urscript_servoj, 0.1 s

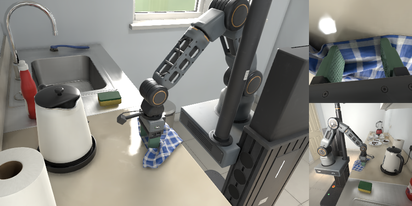R joints -95 27 112 0 41 7, 23 424 13, 0 1 -100, 100 -3 0, 60. Torso joints 500. Camera -524 713 557, 74 -40 -54, -44 -90 7
servoj([-1.6564, 0.4636, 1.9477, -0.0001, 0.7189, 0.1163])
rq_move(93)
set_torso([0.500])

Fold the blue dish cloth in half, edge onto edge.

servoj([-1.6523, 0.4048, 2.0572, -0.0055, 0.6797, -0.0494])
